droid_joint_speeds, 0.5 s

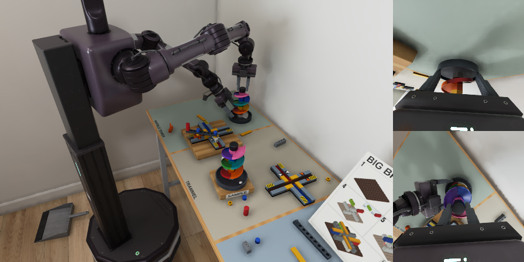R joints 103 10 -123 46 -77 30 -89, 643 -175 176, 0 0 -100, 56 -83 0, 31. L joints 79 2 -113 56 -24 4 90, 625 -143 36, 32 -56 -76, 87 50 0, 85. Torso joints 720. Base. Camera -289 -963 797, 50 63 -59, 77 -64 -2

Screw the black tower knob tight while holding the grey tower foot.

[0.00, 0.00, 0.00, 0.00, 0.00, 0.01, 2.16, 0.77, 0.00, 0.00, 0.00, 0.00, 0.00, 0.00, 0.00, 0.23, 0.000, 0.000, 0.000, 0.000]
